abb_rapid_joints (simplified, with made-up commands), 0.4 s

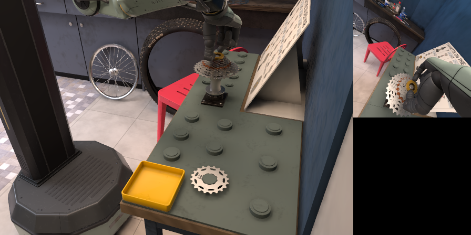R joints 0 38 69 38 -103 -79, 680 123 144, 0 0 -100, 2 100 0, 19, tips 23 30 129, 23 81 131, 8 54 76, -14 52 67. Torso joints 697. Camera 1033 -659 530, -44 69 -57, 85 52 -3
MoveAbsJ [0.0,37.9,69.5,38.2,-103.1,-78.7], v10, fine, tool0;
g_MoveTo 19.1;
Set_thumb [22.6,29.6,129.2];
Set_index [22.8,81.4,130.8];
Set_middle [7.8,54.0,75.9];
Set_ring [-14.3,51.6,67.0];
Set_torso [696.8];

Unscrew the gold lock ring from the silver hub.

MoveAbsJ [-1.3,45.9,54.5,37.3,-109.8,-99.0], v150, fine, tool0;
g_MoveTo 4.0;
Set_thumb [23.7,44.6,123.1];
Set_index [25.8,67.4,124.8];
Set_middle [7.8,53.3,76.5];
Set_ring [-14.3,51.6,66.9];
